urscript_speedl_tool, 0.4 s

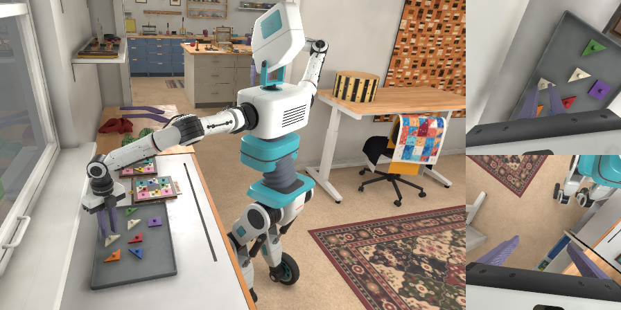R 181 406 1807, 0 100 0, -70 0 -72, 128. L -395 738 860, 0 100 0, 60 0 80, 25. Base. Camera 786, 2 44 90, 100 -5 0

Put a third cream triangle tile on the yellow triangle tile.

speedl(in_tool([0.000, 0.000, 0.000, 0.00, 0.00, 0.00]), a=5) # right
rq_move(0) # right
speedl(in_tool([0.000, 0.001, 0.046, 0.00, 0.00, 0.00]), a=5) # left
rq_move(206) # left
set_base([0.000, 0.000, 0.000])
